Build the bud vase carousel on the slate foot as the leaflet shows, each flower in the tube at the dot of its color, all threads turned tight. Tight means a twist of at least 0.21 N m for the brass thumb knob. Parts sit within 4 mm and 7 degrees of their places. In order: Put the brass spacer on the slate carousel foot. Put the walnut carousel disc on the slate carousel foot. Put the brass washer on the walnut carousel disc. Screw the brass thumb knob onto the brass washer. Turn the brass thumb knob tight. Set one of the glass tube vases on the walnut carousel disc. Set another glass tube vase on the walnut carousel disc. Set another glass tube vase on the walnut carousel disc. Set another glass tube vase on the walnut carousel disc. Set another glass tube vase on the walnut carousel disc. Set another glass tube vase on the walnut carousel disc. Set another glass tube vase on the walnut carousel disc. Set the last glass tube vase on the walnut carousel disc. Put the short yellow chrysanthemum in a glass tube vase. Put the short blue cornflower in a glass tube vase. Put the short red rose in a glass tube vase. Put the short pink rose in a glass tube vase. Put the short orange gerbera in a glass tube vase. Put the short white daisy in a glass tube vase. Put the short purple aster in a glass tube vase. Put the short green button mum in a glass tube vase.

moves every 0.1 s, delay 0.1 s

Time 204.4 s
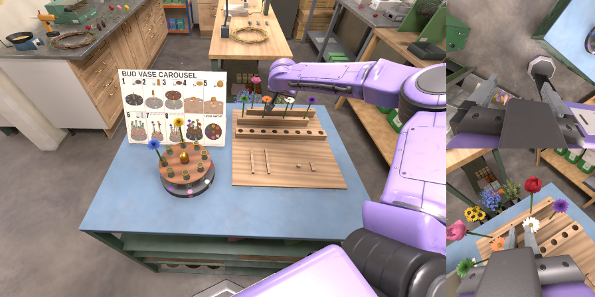C550 R563615422532571562589499455019e588550320 L364553264500600500592500538094e444510244 E477550

R540515529501508500500
R524516518501505500500
R511512509
R504506504
R501502501
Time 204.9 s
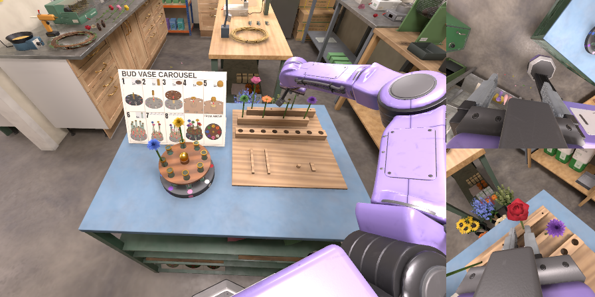C550 R576620431537571560585500447019e585555324 L364553264500600500592500538094e444510244 E477550

hold
hold
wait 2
R505509508
R510518515
R513524520
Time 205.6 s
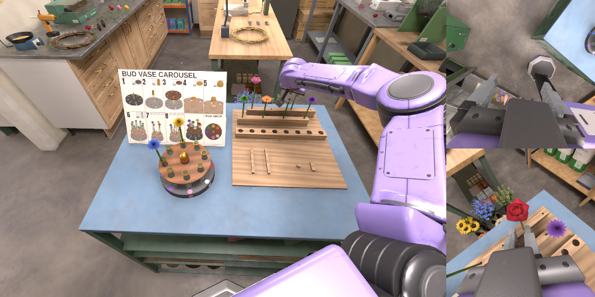C550 R577621432537571560585500447019e584556324 L364553264500600500592500538094e444510244 E477550

R512524520
R508517514
hold
hold
R500499501501500500488
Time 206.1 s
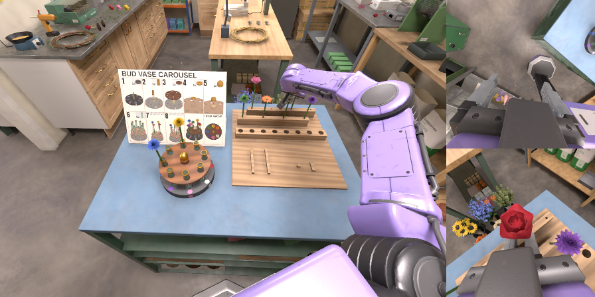C550 R581629438537571559585500447019e579562328 L364553264500600500592500538094e444510244 E477550

hold
hold
hold
R500500500
hold
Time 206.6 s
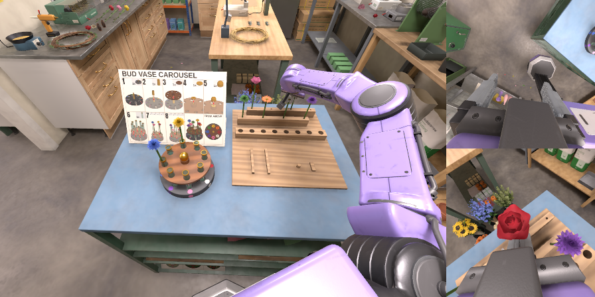C550 R581629439537571560585500447005e578563328 L364553264500600500592500538094e444510244 E477550

hold
R500489500
R500479500
R500469500
R500465500e506489495
R500458500500499500500e508488494
R500452500
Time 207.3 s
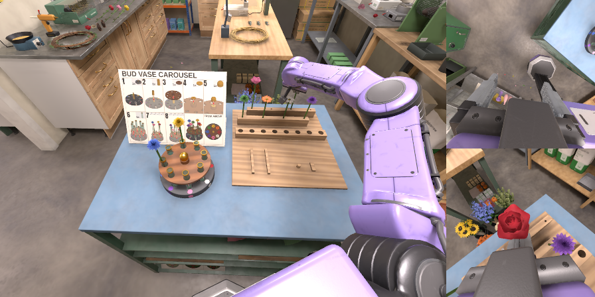C550 R581621439537571560585500447005e580559327 L364553264500600500592500538094e444510244 E477550

R499443499500497500500
R496436498500496500500
R489433492500494500500
R481435485500494501500e512477485
R469447474500493501500
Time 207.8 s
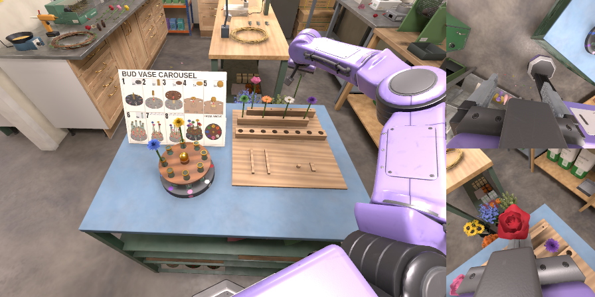C550 R580599438535571561587500451005e582552324 L364553264500600500592500538094e444510244 E477550

R458462465499492501500
R450479459499492500500
R446493455499492500500e516486482
R443502453500492501500e513490486
R443507453500492501500e510492488
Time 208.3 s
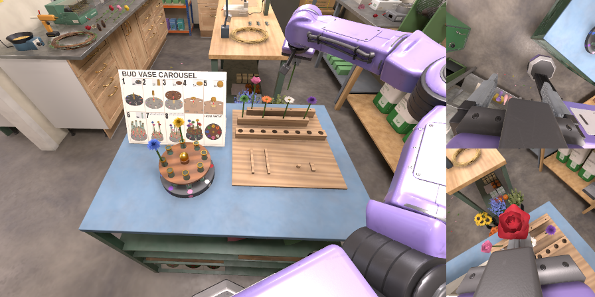C550 R564585426528571565592501460005e589544317 L364553264500600500592500538094e444510244 E477550

R443509453499493501500e505491491
R443510452499493501500e500490494
R442510452499493501500e495488495
R442510452499492501500e492487497
R442510452499492501500e488486498
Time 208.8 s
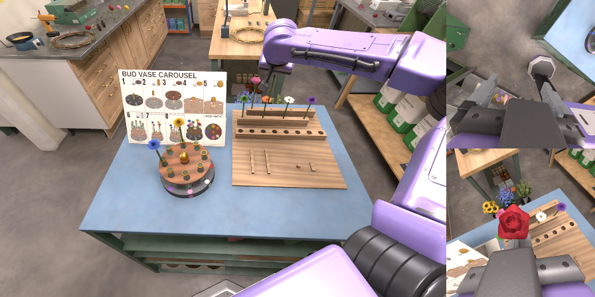C550 R542587407520571567595502470005e591540313 L364553264500600500592500538094e444510244 E477550

R442510452499492501500e484485499
R442510452499493501500e479484500
R443510452499493501500e476483501
R443510452499493501500e472482501
R443509452499492501500e469482501
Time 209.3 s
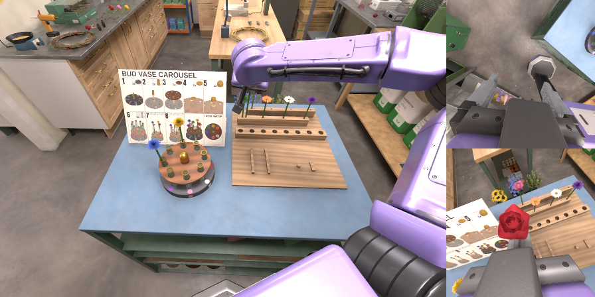C550 R519590389512572568598503479005e585534312 L364553264500600500592500538094e444510244 E477550

R443509452499492501500e466483501
R443509452499492501500e462484501
R444510452499492501500e460485500
R446510454500493501500e459487499
R456513462500494500500
